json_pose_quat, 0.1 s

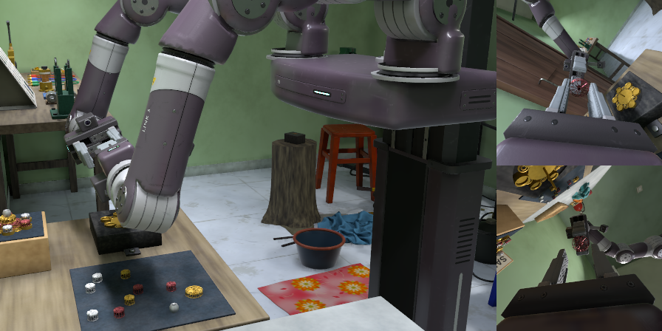R 498 -45 953, 0 100 0, -94 0 33, 46. L 493 9 951, 1 -100 0, -34 0 -94, 36. Base. Camera 632 869 1180, -38 -88 -27, -92 40 0
{"right": {"position": [0.498, -0.045, 0.953], "rotation": [0.407, -0.410, 0.577, 0.577], "gripper": 0.046}, "left": {"position": [0.493, 0.009, 0.951], "rotation": [0.119, 0.127, -0.696, 0.697], "gripper": 0.036}, "base": [0.000, 0.000, 0.000]}

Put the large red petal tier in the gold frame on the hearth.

{"right": {"position": [0.495, -0.031, 0.952], "rotation": [0.409, -0.410, 0.575, 0.578]}, "left": {"gripper": 0.033}}
